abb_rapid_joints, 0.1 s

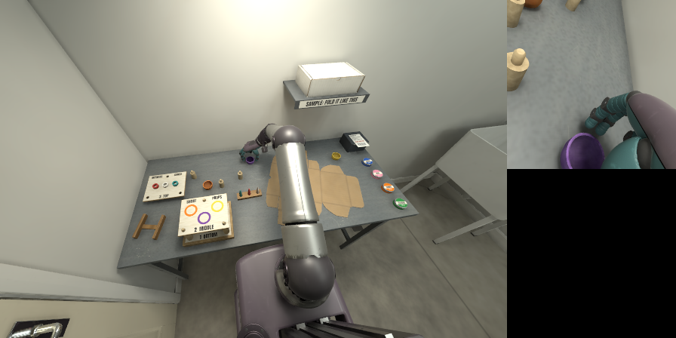R joints 6 71 -1 51 46 59 -104, 702 41 36, -1 1 -100, 29 96 0, 62, tips 15 8 125, 24 85 126, 6 86 125, -10 40 66, -22 39 60. Torso joints 727. Base. Camera 19 140 787, 62 -11 -78, -17 -98 0
MoveAbsJ [6.2,71.5,-1.2,51.4,45.5,59.1,-104.4], vmax, fine, tool0;
g_MoveTo 62.5;
Set_thumb [15.2,8.0,124.6];
Set_index [23.6,85.4,125.8];
Set_middle [6.2,85.6,125.2];
Set_ring [-9.8,40.0,66.2];
Set_little [-21.6,39.2,60.1];
Set_torso [727.1];
Set_base [0.0,0.0,0.0];

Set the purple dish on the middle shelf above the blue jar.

MoveAbsJ [6.3,72.0,-1.0,51.3,45.6,58.8,-104.8], vmax, fine, tool0;
g_MoveTo 63.0;
Set_thumb [15.2,7.3,124.5];
Set_index [23.7,85.6,125.8];
Set_middle [6.2,85.8,125.2];
Set_ring [-9.9,39.9,66.4];
Set_little [-21.5,39.2,60.2];
Set_base [0.0,0.1,0.0];
